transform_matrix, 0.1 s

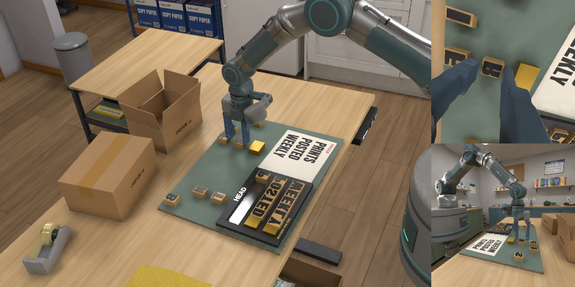R 623 -307 48, 0 0 -100, -95 30 0, 40. Base. Camera 362 856 982, 23 -75 -62, -97 -21 -10
matrix: -0.303 -0.953 0.000 0.623 -0.953 0.303 0.003 -0.307 -0.002 0.001 -1.000 0.048; gripper: 0.040
base: 0.000 0.000 0.000

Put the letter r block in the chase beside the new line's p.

matrix: -0.303 -0.953 0.002 0.623 -0.953 0.303 0.002 -0.308 -0.002 -0.002 -1.000 0.035
